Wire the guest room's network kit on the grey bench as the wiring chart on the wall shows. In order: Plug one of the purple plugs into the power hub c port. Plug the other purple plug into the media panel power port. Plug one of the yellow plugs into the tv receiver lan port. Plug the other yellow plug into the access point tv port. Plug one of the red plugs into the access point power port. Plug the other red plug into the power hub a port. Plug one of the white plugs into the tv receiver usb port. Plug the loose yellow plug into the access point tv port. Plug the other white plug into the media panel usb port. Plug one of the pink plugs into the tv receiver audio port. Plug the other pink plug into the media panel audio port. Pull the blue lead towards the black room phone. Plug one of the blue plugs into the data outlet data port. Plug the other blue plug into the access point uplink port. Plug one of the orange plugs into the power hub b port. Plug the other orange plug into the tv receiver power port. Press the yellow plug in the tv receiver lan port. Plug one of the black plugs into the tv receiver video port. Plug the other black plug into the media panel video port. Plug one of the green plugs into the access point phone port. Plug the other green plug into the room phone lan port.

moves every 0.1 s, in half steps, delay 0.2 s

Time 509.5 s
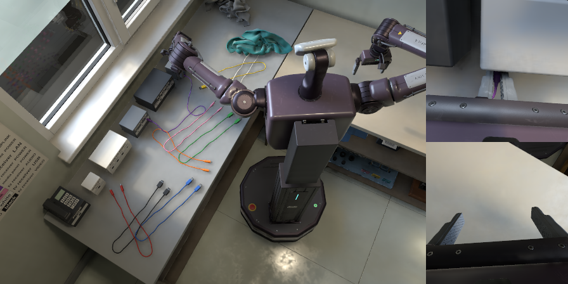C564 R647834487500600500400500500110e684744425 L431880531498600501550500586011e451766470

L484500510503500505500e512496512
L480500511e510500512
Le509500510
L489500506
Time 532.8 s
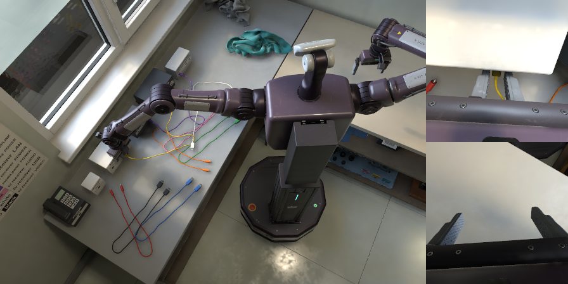C564 R647834487500600500400500500110e684744425 L364876418498600502549499587023e434763422

L554466468501434496500
L556474469500432498500
L554480468498432498500
L550484470500438498500
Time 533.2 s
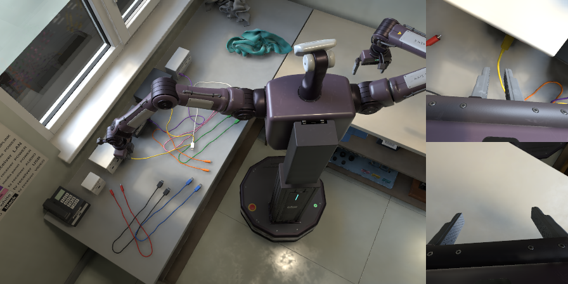C564 R647834487500600500400500501110e684744425 L374867413499600501509499600023e439750418

L543488475500446498500
L534492481500460498500
L520494487500476500500
L512496492500488500500
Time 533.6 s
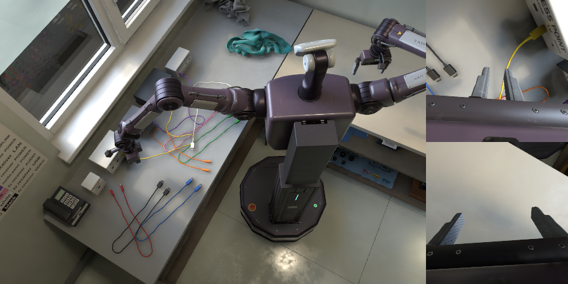C564 R647834487500600500400500500110e684744426 L384864407500600501467499594023e445742411

hold
hold
hold
B497502505
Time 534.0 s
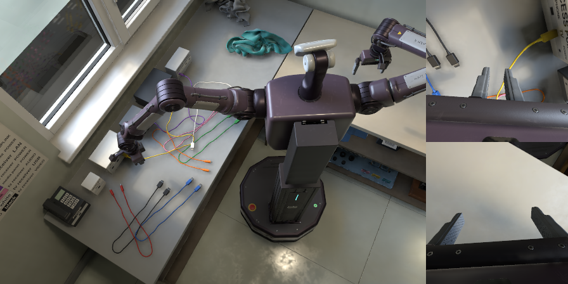C564 R647834487500600500400500500110e684744426 L387863405500600501451499587023e446740409

B487509519
B474517536
B465523549
B462525554
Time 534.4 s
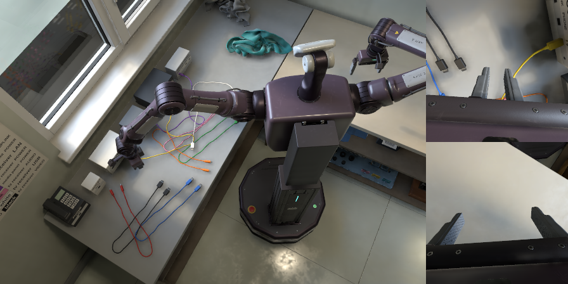C564 R644834488499600499400499498110e682744426 L387863399500600500450500586023e444740404

B465523549
B475516536
L508492512 B488507517
hold
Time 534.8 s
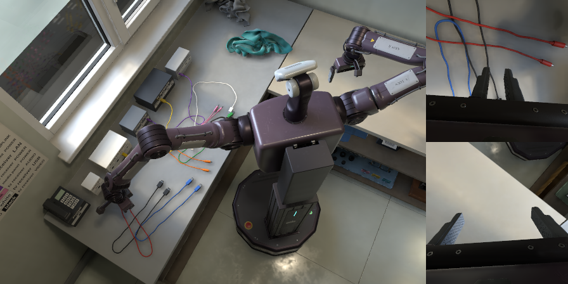C564 R619833481500600500402500483110e668744428 L378864354500600501437499578023e436740370

hold
hold
hold
hold
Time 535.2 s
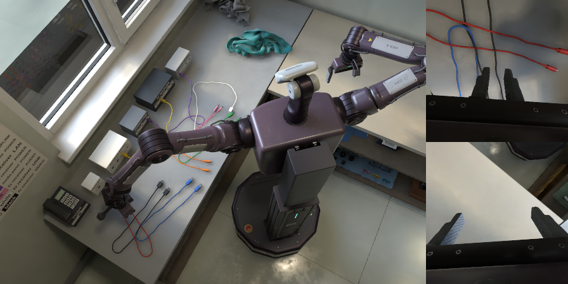C564 R617834482499600499402499480110e665744428 L380863348500600500435499576023e436739363

hold
hold
hold
hold
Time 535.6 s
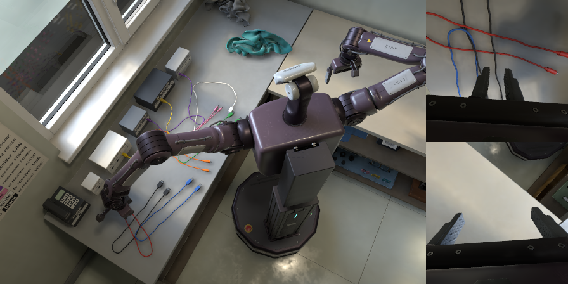C564 R616833480500600500402500480110e665744428 L379864346500600501435499576023e435740363

L493500505500490500500
L484502512500476500500
L474504522500462500500
L464504531500448500500
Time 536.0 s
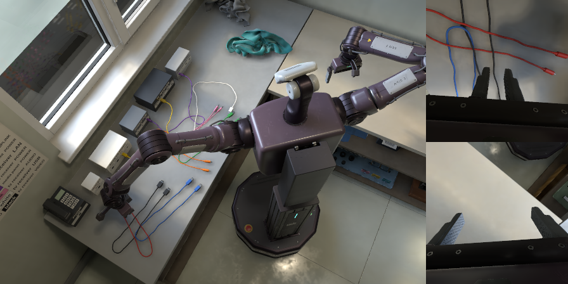C564 R616834481500600500402500480110e665744428 L378863347500600501433499574023e435740363

L459504538500438500500
L455504539500432500500
L453506541500430500500
L453508541498430500500
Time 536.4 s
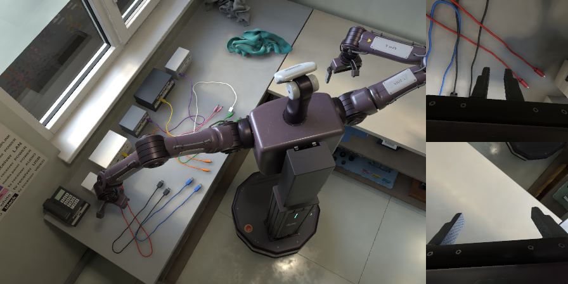C564 R616834481500600500402500480110e665744428 L371865354500600501410500544023e433745362

L452508543498432500500
L452508543500432500500
L457508537500436500500
L464506533500444502500
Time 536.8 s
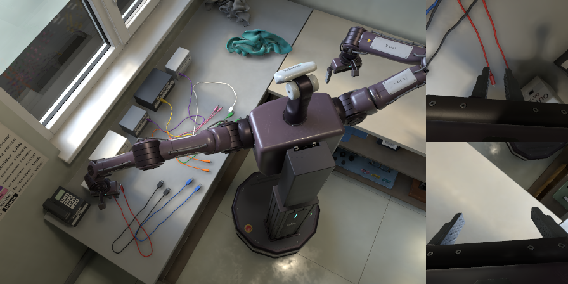C564 R616834481500600500402500480110e665744428 L360867364500600500400500491023e427755364

L474504524500460502500
L484502513500474500500
L493500505500488500500
hold
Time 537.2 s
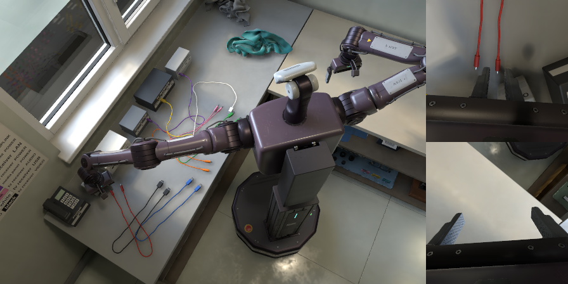C564 R616834481500600500402500480110e665744428 L351869372500600500414500449023e422764368

hold
L500516502
L497538508
L494556509
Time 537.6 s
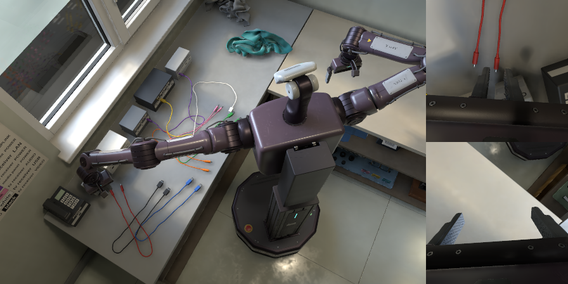C564 R616834481500600500402500480110e665744428 L350869373500600500416500446023e422766369

L494564509
L497558506
L500544502
L502528498
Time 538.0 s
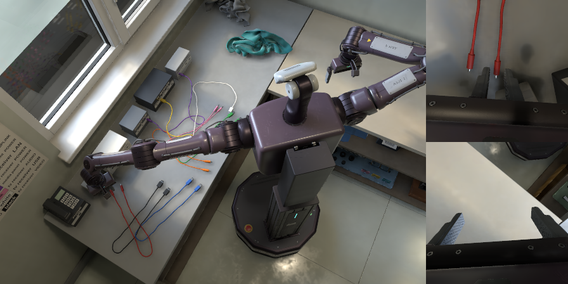C564 R616834481500600500402500480110e665744428 L349882375501600500415501447023e419776372

L502518498
L502508498
L502502498
hold
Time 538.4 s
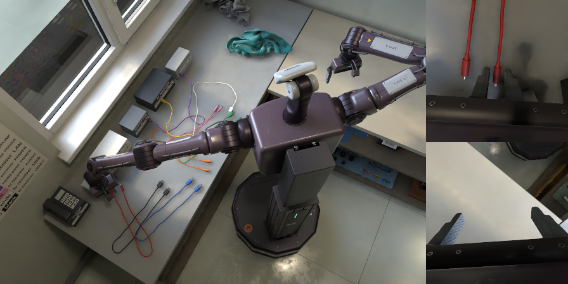C564 R616834481500600500402500480110e665744428 L348888375500600500415500447023e419782374

L502498498500500500477
hold
hold
hold
hold
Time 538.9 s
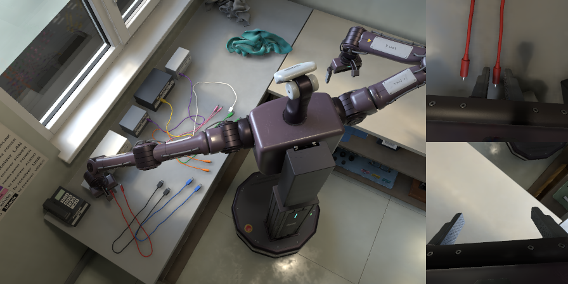C564 R616834481500600500402500480110e665744428 L348889375500600500415500447023e419782374

hold
hold
hold
L504474499
L510448502
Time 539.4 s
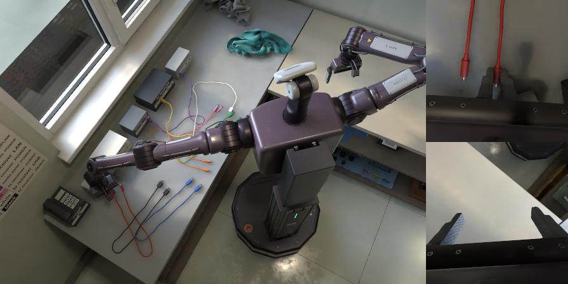C564 R616834481500600500402500480110e665744428 L348889375500600500415500447011e419782374

L527426521502492500500
L549422547502484500500
L563438571500478500500
L570460591500472500500
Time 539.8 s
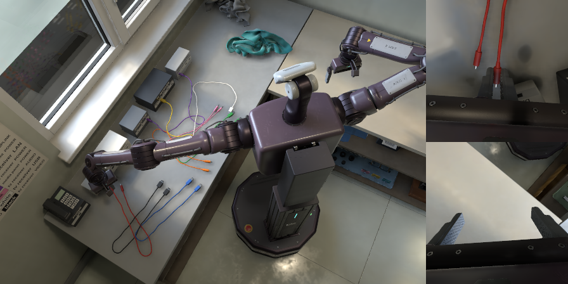C564 R616834481500600500402500480110e665744428 L352877378500600500418500443011e420772371

L568478601500470498500
L564490604500470498500
L559502607502468500500
L551512608502470502500
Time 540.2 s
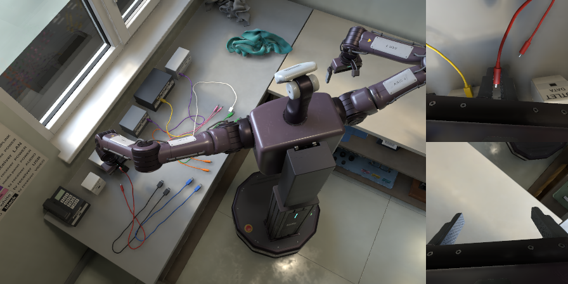C564 R616834481500600500402500480110e665744428 L367869399500600500432500427011e424762365

L529528594502478500500
L504542574502484500500
L487544544
L482534521
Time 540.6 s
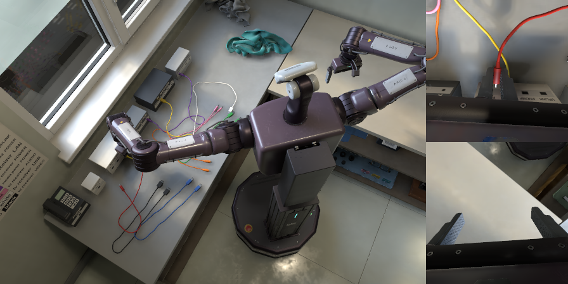C564 R616834481500600500402500480110e665744428 L375874420499600501447500415011e421769369

L489516506
hold
hold
L502496498500498500500
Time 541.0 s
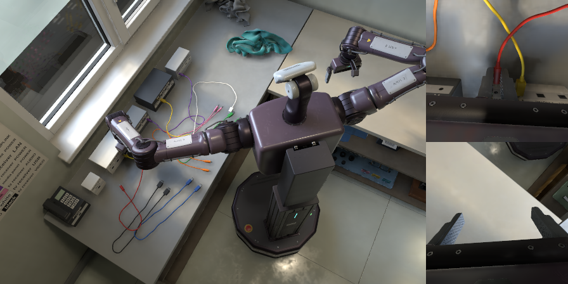C564 R616834481500600500402500480110e665744428 L372881425499600501449500414011e419779375

hold
hold
L502498498
hold
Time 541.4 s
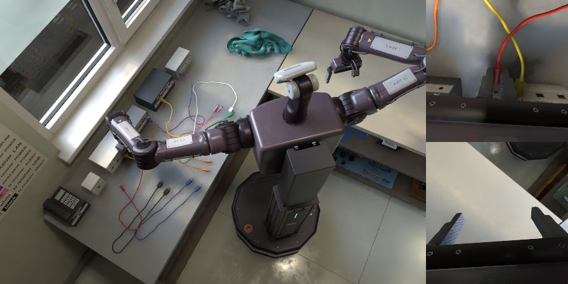C564 R616834481500600500402500480110e665744428 L372880425499600501450500413011e418779375

hold
hold
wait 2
L498498502
L493498503
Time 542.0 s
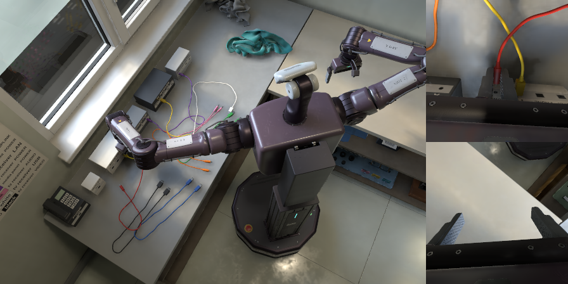C564 R616834481500600500402500480110e665744428 L372880425499600501450500413011e419779375

L491498503
L493500503
L493498503502500502500
L491498505
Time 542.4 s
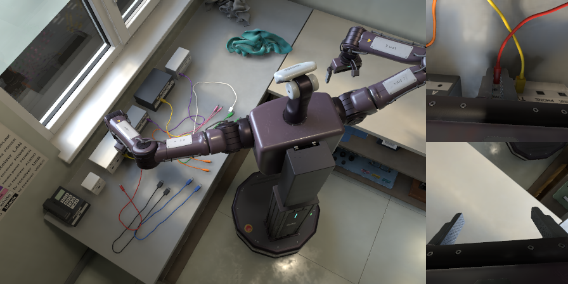C564 R616834481500600500402500480110e665744428 L371880426499600501450500413011e418781376

L491498503
L489498504502500502500
L487498506501500504500
L485498508
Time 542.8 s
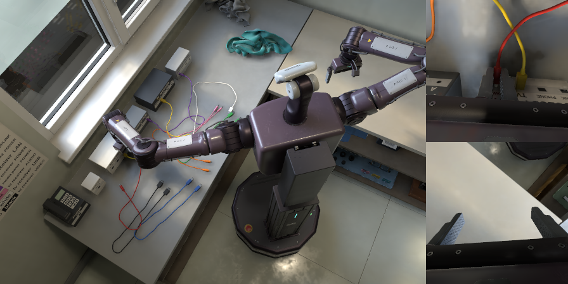C564 R616834481500600500402500480110e665744428 L369881427498600501450500414011e418783377

L482498509503500505500
L482498509
L489498506
L498498500502498502500
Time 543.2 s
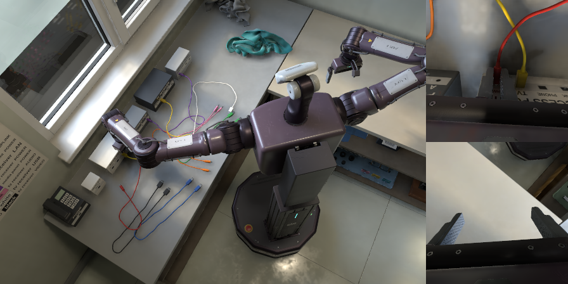C564 R617834481500600500402500480110e665744428 L368881427498600501449500414011e418784378

L502498498
L507498495500500500500
hold
hold
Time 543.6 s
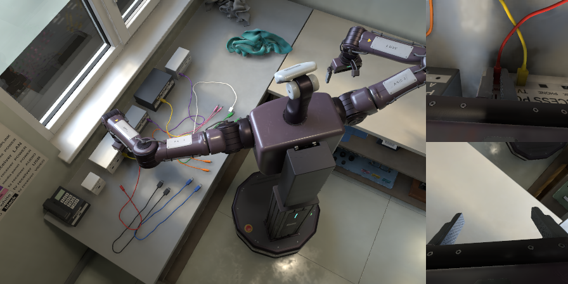C564 R616834481500600500402500480110e665744428 L367881428497600502450500413011e418783378

hold
L507498497498500498510
hold
hold
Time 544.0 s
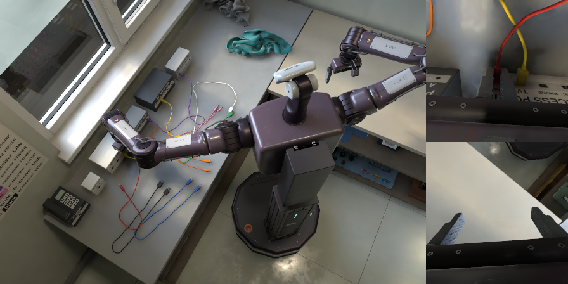C564 R616834481500600500402500480110e665744428 L367881428497600502450500414011e418783377

L507498497500500500500
hold
hold
hold
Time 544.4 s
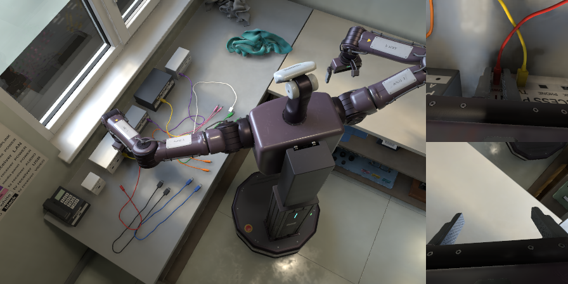C564 R616834481500600500402500480110e665744428 L368881428498600501450500414021e418783378

hold
L503478496
L504456490500502500500
L505448458500508500500
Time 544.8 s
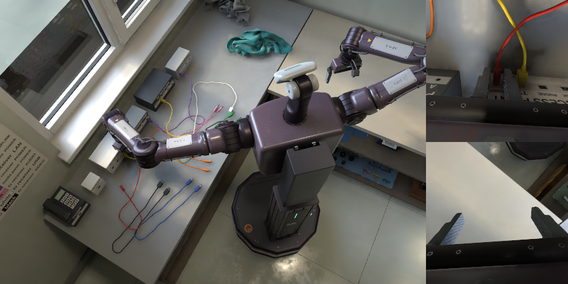C564 R616834481500600500402500480110e665744428 L368881428498600501450500414021e418784378

L509452424500514498503
L507460400498518498500
L504470391498520498500
L498482390498520498500
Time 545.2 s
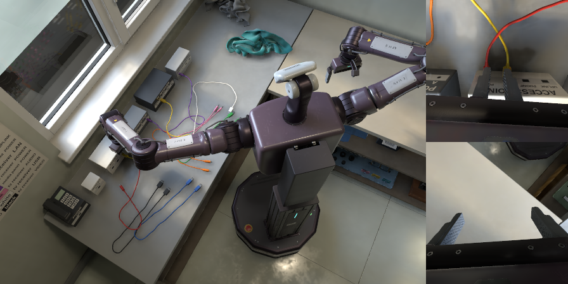C564 R616834481500600500402500480110e665744428 L369871419498600501445500417021e420772371

L492490389500522498500
L487500392500522500500
L484506400500520500500
L487508423500516500500
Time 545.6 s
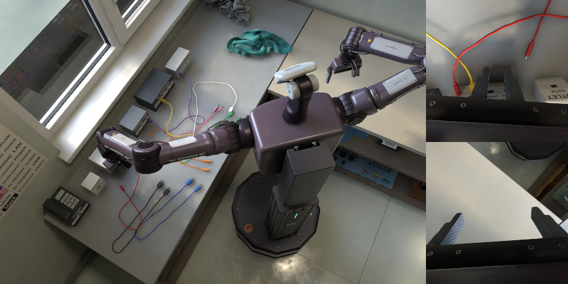C564 R616834481500600500402500480110e665744428 L367867395500600500432500427024e426760363

L490504450500510500500
L496500475
L501498492498502502500
hold
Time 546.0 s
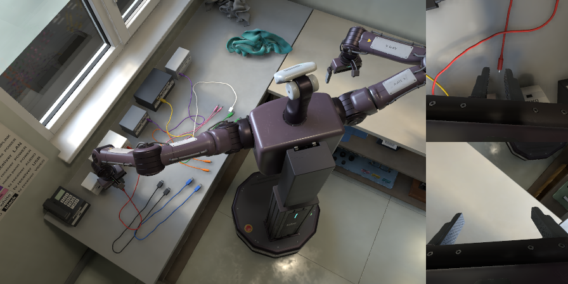C564 R616834481500600500402500480110e665744428 L364869378500600501424501435024e427758361

L502498498500500500500
hold
hold
L497518506
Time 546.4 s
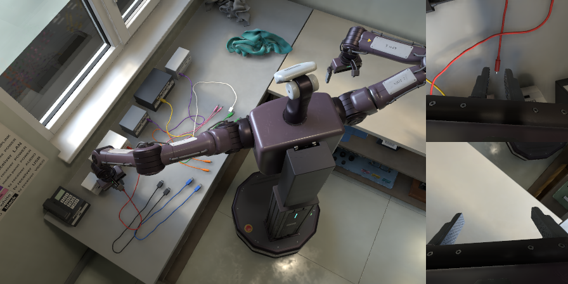C564 R616834481500600500402500480110e665744428 L364869377500600500423500436024e427758361

L492538511500502500500
L488556512500504500500
L486564510
L493558507
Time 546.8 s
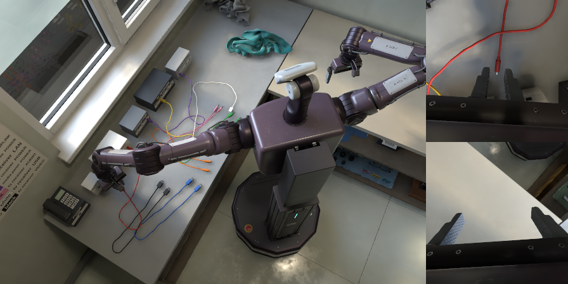C564 R616834481500600500402500480110e665744428 L363872378500600500423500436024e425761362

L500542502
L502528500
L502520498
hold
